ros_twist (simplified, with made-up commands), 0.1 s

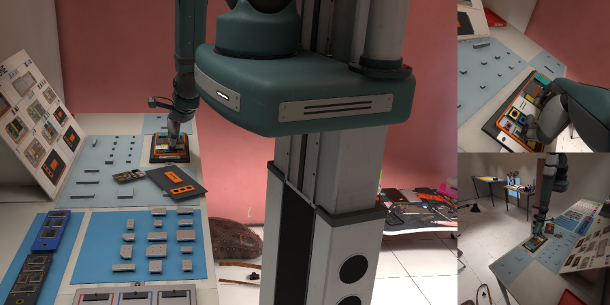R 80 -496 15, 17 5 -98, -24 -97 -9, 12, tips 17 27 107, 18 64 107, 6 43 70. Base. Camera 397 742 527, -34 -86 -38, -93 36 3

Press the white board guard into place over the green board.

twist: {linear: {x: 0.000, y: 0.000, z: 0.000}, angular: {x: 0.00, y: 0.00, z: 0.00}}
gripper: {position: 0.000}
thumb: {thumb_x: 0.000, thumb_y: 0.000, thumb_z: 0.000}
index: {index_x: 0.000, index_y: 0.000, index_z: 0.000}
middle: {middle_x: 0.000, middle_y: 0.000, middle_z: -0.013}
cmd_vel: {linear: {x: 0.000, y: 0.000}, angular: {z: 0.00}}
